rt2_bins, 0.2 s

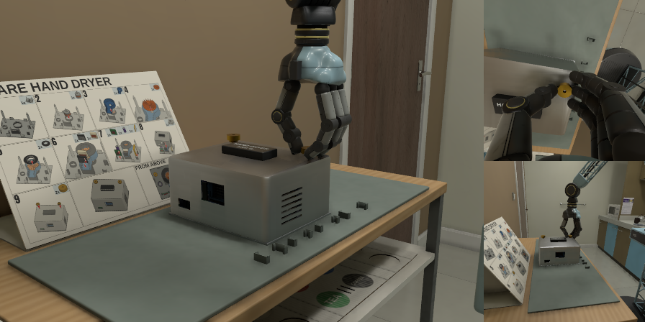R 618 -71 149, 1 0 -100, -97 -25 -1, 24, tips 0 -24 176, 30 17 178, 0 23 178, -30 18 177. Camera 14 625 339, 73 -64 -24, -66 -75 -1

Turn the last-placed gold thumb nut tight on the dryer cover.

0 128 128 129 128 128 152 215 128 126 128 128 128 127 128 131 128 128 128 128
